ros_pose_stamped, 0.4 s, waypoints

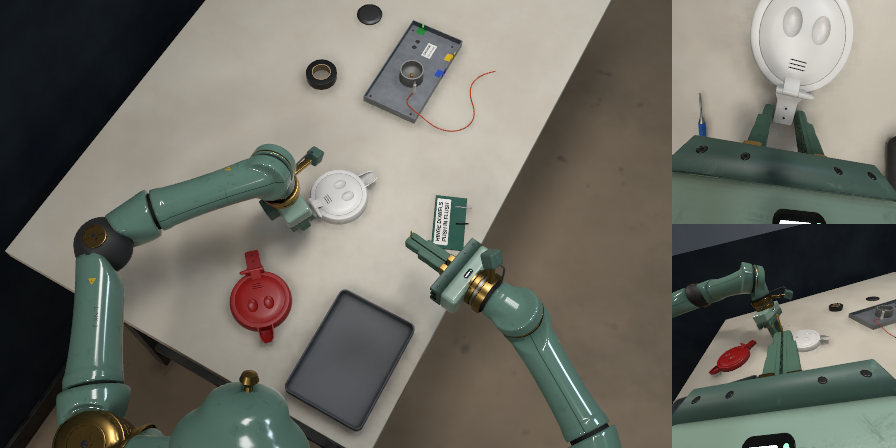R 647 -57 158, 28 96 -8, 96 -28 1, 1. L 674 178 16, 15 -11 -98, -57 -82 1, 31. Camera 142 -178 1331, 37 20 -91, 41 -91 -3
right_pose: {position: {x: 0.6474, y: -0.0572, z: 0.1584}, orientation: {x: -0.586, y: -0.444, z: -0.545, w: 0.402}}
right_gripper: {position: 0.0012}
left_pose: {position: {x: 0.6738, y: 0.1782, z: 0.0162}, orientation: {x: 0.951, y: -0.297, z: 0.086, w: 0.031}}
left_gripper: {position: 0.0312}

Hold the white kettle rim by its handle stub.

right_gripper: {position: 0.0000}
left_pose: {position: {x: 0.6734, y: 0.1778, z: 0.0164}, orientation: {x: 0.951, y: -0.297, z: 0.086, w: 0.031}}
left_gripper: {position: 0.0002}
